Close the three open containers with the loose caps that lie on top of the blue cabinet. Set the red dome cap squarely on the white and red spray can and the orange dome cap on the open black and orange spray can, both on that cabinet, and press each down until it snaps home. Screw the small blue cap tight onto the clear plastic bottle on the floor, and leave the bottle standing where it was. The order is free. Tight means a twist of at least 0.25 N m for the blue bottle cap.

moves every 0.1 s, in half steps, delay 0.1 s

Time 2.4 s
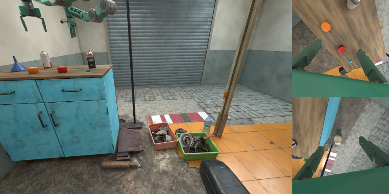C523 R303480617497600498434500575104e386439577 L295475509500600503564498576104e378433468

hold
L498508497501498502500
L495520494502494506493
L491542485503486510500
L483564475507480515489
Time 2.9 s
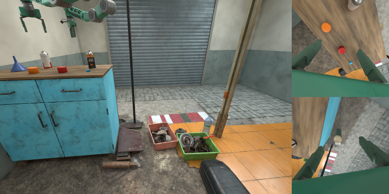C523 R303480617497600498434499575104e386439577 L294477508497600503563499578104e379434468

L477588467509474521500
L474600462510470525496
L472608464511468527500
L471610462511466527500
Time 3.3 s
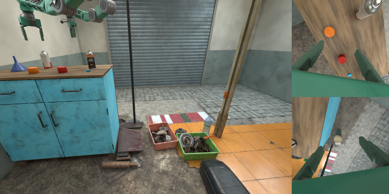C523 R303480617497600498434500575104e386439577 L290494502483598507548502588090e385445463

L472612461511468527500
L472612461509468528500
L474610460511470527500
L475602464510472525500
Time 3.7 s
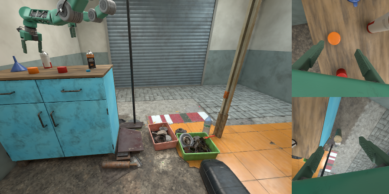C523 R303480617497600498434500575104e386439577 L284515495465593508528502596090e394456458

L480584470507478520500
L485560481504484515500
L490532490503492510500
L496512495501496504500
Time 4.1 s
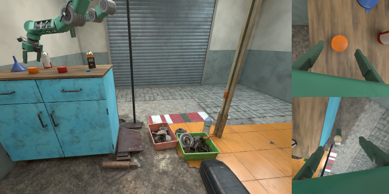C523 R303480617497600498434499575104e386439577 L281530490453588506514500599090e399461456

hold
hold
hold
L497508502
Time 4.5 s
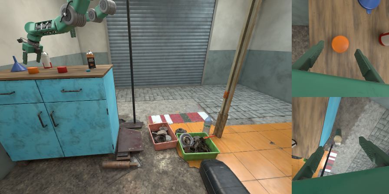C523 R303480617497600498434499575104e386439577 L281530489452588506513500599090e399461455

L494520502
L487540503
L482552503500500500497
L479556506
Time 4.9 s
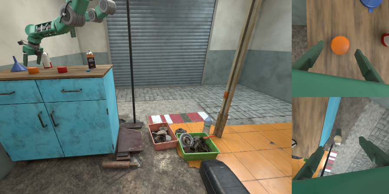C523 R303480617497600498434499575104e386439577 L279535490453588506513500599090e398461456

L481550505501502502494
L487544503
L491536502
L494528502500500500493
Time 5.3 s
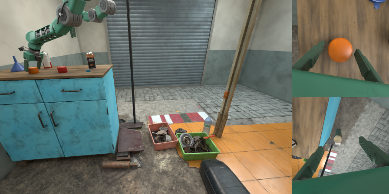C523 R303480617497600498434499575104e386439577 L276545491452588507514500599085e392460458

L496522501
L497514500
hold
hold
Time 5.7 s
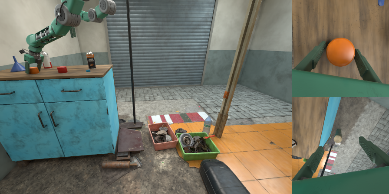C523 R303480617497600498434499575104e386439577 L275549491452588507514500599081e389460459

L500500500500500500477
hold
hold
hold
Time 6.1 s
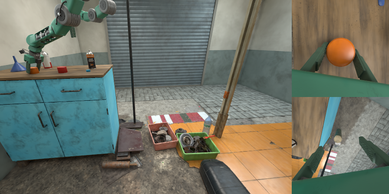C523 R303480617497600498434500575104e386439577 L275549491452588507514500599065e389460459

hold
hold
L500496500
L500486500500500500490
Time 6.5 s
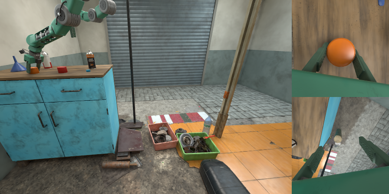C523 R303480617497600498434500575104e386439577 L275549491452588507514500599064e389460459

L503470500
L512442503500502500500
L529420508500508500500
L555414516500516500500
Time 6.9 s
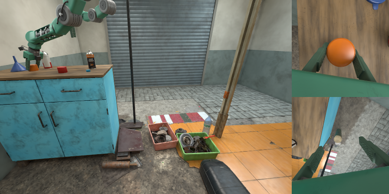C523 R303480617497600498434500575104e386439577 L276541491452587507515500599064e392460458

L581422523500522500500
L600434529500526500500
L606444529500528500500
L609448530499530498500
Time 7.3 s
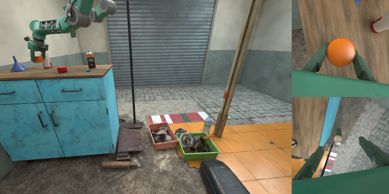C523 R303480617497600498434500575104e386439577 L292526495453587514529500596064e407462453

L613450532499530498500
L614452533502532499500
L616456532502532499500
L617460531502532499500
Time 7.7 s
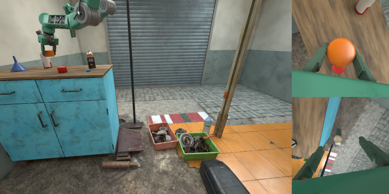C523 R303480617497600498434500575104e386439577 L313517501457587523547500588064e424461447

Re500502500 L620462534499532498500e572472452
L621466533499532498500
L621468533500532500500e559478445
L623474532502534499500
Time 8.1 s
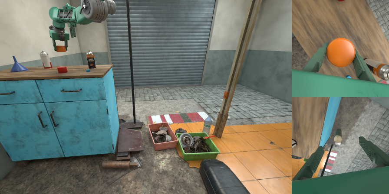C523 R303480617497600498434500575104e386439577 L335509507463588531564501577064e437457438

L624476533502534499500
L616474532502532499500
L606480529500528500500
L581486521499522498500
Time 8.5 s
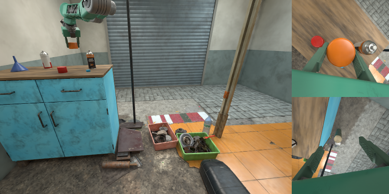C523 R303480617497600498434500575104e386440577 L358504513470587538579500562064e446452426

L555492513499514498500
L526496508500508497500
Le502536496
L503500500
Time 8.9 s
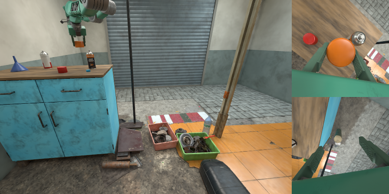C523 R303480617497600498434500575104e386440577 L367502515474588540584500554064e446449418

L500500500
hold
L502502506
L505502516
Re500498500 L510502535e471524502
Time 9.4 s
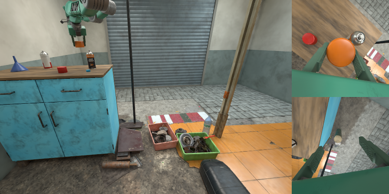C523 R303480617497600498434500575104e386440577 L368502515474588540584500554064e446449418

L514504557501500502500
L517506575
L519506581
L518510579
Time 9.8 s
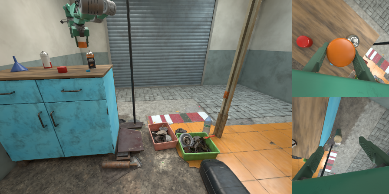C523 R303480617497600498434499575104e386440577 L370503525473587541584500554064e438454420

L516516571
L514528555
L509538531
L504546512
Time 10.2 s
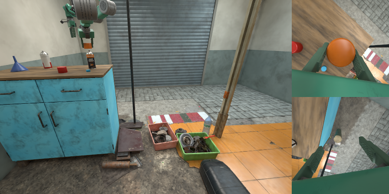C523 R303480617497600498434499575104e386440577 L373506539473587541584500554064e430459427

L501542502
L500538497
L500530497500500500500
L501528494497500500500
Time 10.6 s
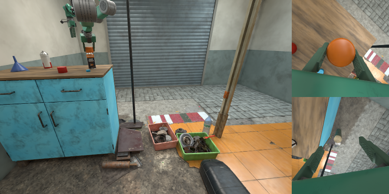C523 R303480617497600498434499575104e386440577 L374514540474587541584500554064e429460428

L504528492496500498500
L506534488
L506542485493500498500
L509548483492500496500
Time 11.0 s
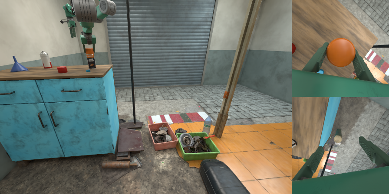C523 R303480617497600498434499575104e386440577 L374516540473587541584500554064e429460428

L508552481
L510554480
L509558478490500497500
L510558477
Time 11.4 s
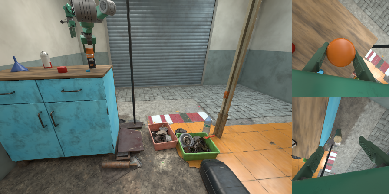C523 R302480617497600498434499575104e386440577 L374516540474587541584500554064e429460428

hold
L510554480
L507548482492500496500
L506536488493500498500
L504524492496500498500
L502512496497500500500
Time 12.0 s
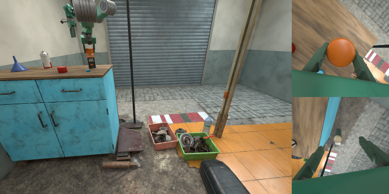C523 R302480617497600498434499575104e386440577 L374516540474587541584500554064e429460428

L500500500
L498492501500500500500
L498486501
L498484501
hold
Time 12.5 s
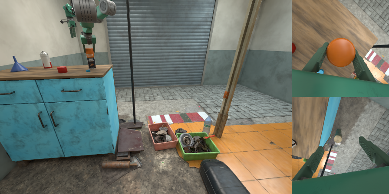C523 R303480617497600498434500575104e386440577 L374516540474588540584500554064e429460428

hold
hold
L500504500
L502508499
L502512499
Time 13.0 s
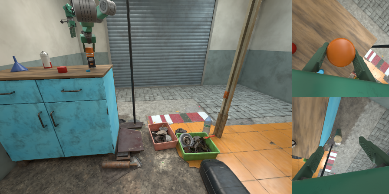C523 R303480617497600498434500575104e386440577 L374515540474587541584500554064e429460428

L502512499500500500524
hold
hold
hold
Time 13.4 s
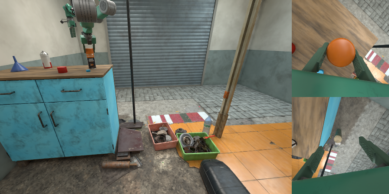C523 R303480617497600498434500575104e386440577 L374516540474587541584500554065e429460428

hold
hold
R500502497 L502500499
R503504488498500501500 L505492491
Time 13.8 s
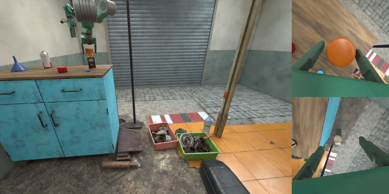C523 R303480617497600498434500575104e386440577 L374517540474587541584500554088e429460428

R508510471497500502497 L513482480
R516520445496502505500 L521466461
R521530423495502506494 L523454442498498501503
R528540402493502508500 L508454415494494502500
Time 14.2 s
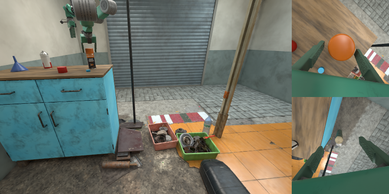C523 R304482612495600497434499575104e390442574 L376513536474587541584500554088e431458424

R529542394492502509500 L486464400491488505507
R530542388492504509500 L463478390489484506500
R532544387492504509496 L448486383488482507509
R532546387492504509500 L441490381486482505500
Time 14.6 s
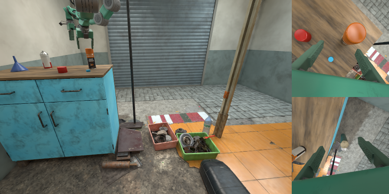C523 R309489593489599492435499576098e403448567 L374506519469588535580505559095e439452413

R532546387490502510500 L440490382485480507503
R530546388490502510500 L440492382485480507500
R532546387490504510497 L439492381486480508500
R532546387492504509500 L440492380485480507500
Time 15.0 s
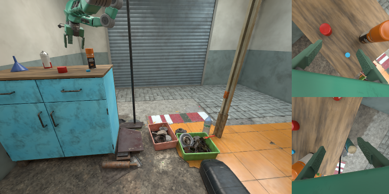C523 R315498571483598488437499578094e418452564 L363504497462590523572513568102e453446414

R532546387492504509500 L440492380485480507500
R530548388492502509500 L440490380485480507500
R531548390490502510500 L440490380486482508500
R531548390491502512500 L440488380485482509500
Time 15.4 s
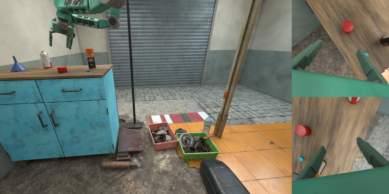C523 R321507550477596483439499579091e430454567 L352502474457590511563521575102e465445427

R530548391490504510497 L441490381485480507500
R530550388492504509500 L443490387485480507500
R527548388492504509500 L448492396486482505500
R530550388490502510500 L461492419489488506500
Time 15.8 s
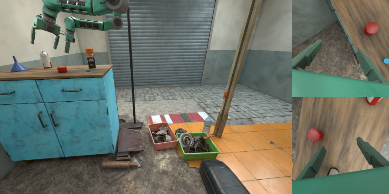C523 R327516529470593479441499581091e434455576 L342500452453588497552531580102e466448443

R528548392490502510500 L473496445492492503500
R528548398492502509500 L486498473
R525542405493502508500
R518534428495502506500
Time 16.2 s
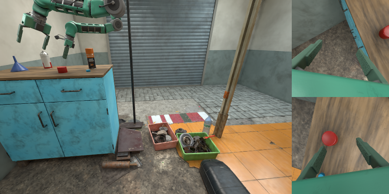C523 R332525508464590475442500582088e429458583 L336499441451587490547536581102e461451450

R512522453
R504510479497500502500
R501502492
hold
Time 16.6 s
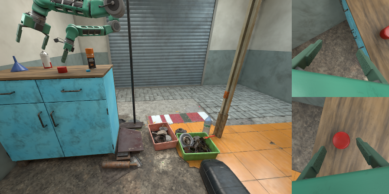C523 R335530498461588473443500582088e424460583 L335499440451586490547536581102e461451450

hold
hold
R496510498
R492520496
R487540493500502500500
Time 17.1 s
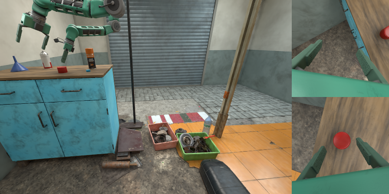C523 R335530498461588472443500582088e424460583 L336499440451586490547536581102e461451450

R484552492
R481556492
R482552493500500500496
R487544493
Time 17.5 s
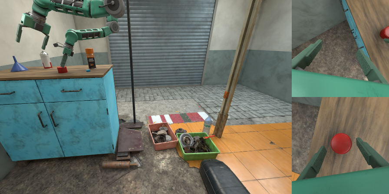C523 R332539496460588473444500583088e421462580 L336499440451586490546536581102e461451450

R491538495500500500493
R494528495
R496522498
hold
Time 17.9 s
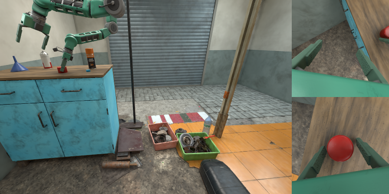C523 R330547495460588473444500583083e418464577 L335499440451586490547536581102e461451450

R500506500
hold
R500500500500500500476
hold
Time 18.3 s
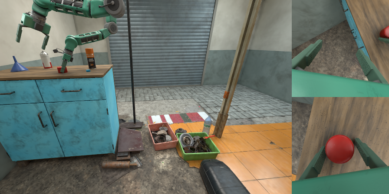C523 R330549495460588473444500583081e418464577 L335499440451586490547536581102e461451450

hold
hold
hold
hold
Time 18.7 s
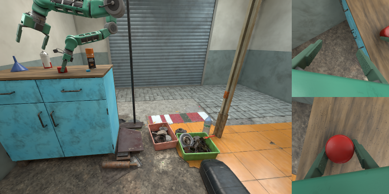C523 R330549495460588473444500583065e418464577 L335499440451586490547536581102e461451450

hold
R499500498500500500490
R499492498
R500480500
R495458504500502500500
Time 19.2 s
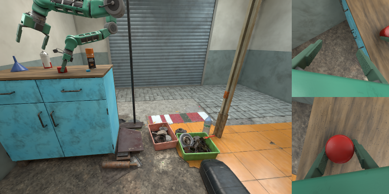C523 R330548495460588473444500583064e418464577 L335499440451586490547536581102e461451450

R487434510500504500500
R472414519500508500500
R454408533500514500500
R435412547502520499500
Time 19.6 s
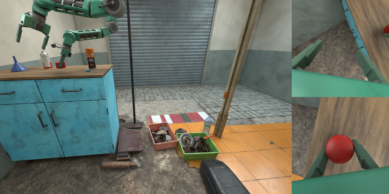C523 R327537496460588473446500584064e420463578 L336499440451586490547536581102e461451450

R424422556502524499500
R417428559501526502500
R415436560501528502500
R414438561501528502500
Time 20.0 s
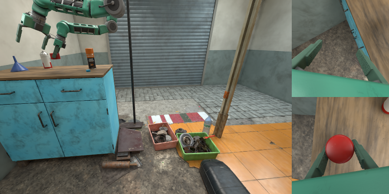C523 R314521506457588480458500591064e419462574 L335499440451586490547536581102e461451450

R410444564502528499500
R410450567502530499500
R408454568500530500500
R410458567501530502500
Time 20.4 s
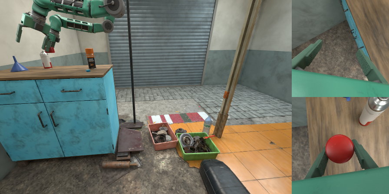C523 R297511519454588488476500597064e411462568 L336499440451586490547536581102e461451450

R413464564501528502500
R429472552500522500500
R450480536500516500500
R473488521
